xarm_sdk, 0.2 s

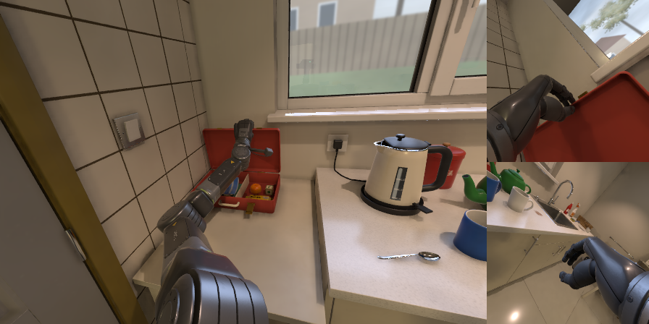R 485 -80 1023, 42 5 -91, 90 10 42, 20, tips 15 29 124, 23 64 125, 6 65 125, -10 40 66, -21 39 60. L 276 936 1135, 36 90 -26, -10 -24 -96, 1, tips 15 -38 125, 24 -54 126, 6 -54 125, -10 -43 56, -22 -42 51. Base. Head 76 23. Camera 57 93 1367, 19 89 -41, 97 -24 -8
right.set_servo_cartesian([484.5, -80.3, 1023.0, 154.9, -0.2, 96.3])
right.set_gripper_position(180)
right.move_thumb(15.0, 29.0, 124.2)
right.move_index(23.4, 64.1, 125.1)
right.move_middle(6.4, 64.6, 125.0)
right.move_ring(-9.8, 40.2, 65.9)
right.move_little(-21.0, 39.5, 59.6)
left.set_servo_cartesian([276.3, 935.6, 1134.7, -105.2, 0.3, -21.9])
left.set_gripper_position(7)
left.move_thumb(15.0, -38.3, 124.8)
left.move_index(24.1, -54.1, 125.6)
left.move_middle(5.9, -54.2, 125.4)
left.move_ring(-10.1, -43.1, 55.8)
left.move_little(-21.9, -42.0, 51.2)
base.move(0.0, 0.0, 0.0)
head.move(76.2, 23.0)

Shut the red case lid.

right.set_servo_cartesian([484.6, -80.3, 1023.0, 154.9, -0.2, 96.3])
right.move_thumb(15.0, 29.1, 123.9)
right.move_index(23.4, 64.1, 125.2)
right.move_middle(6.4, 64.5, 125.2)
right.move_ring(-9.9, 40.4, 65.8)
right.move_little(-20.7, 39.5, 59.7)
left.set_servo_cartesian([271.1, 925.0, 1133.5, -103.5, 0.0, -21.4])
left.set_gripper_position(0)
left.move_thumb(16.2, -51.9, 120.2)
left.move_index(22.6, -47.3, 123.3)
left.move_middle(5.9, -50.3, 123.4)
left.move_ring(-10.4, -42.6, 55.9)
left.move_little(-21.2, -41.1, 52.0)
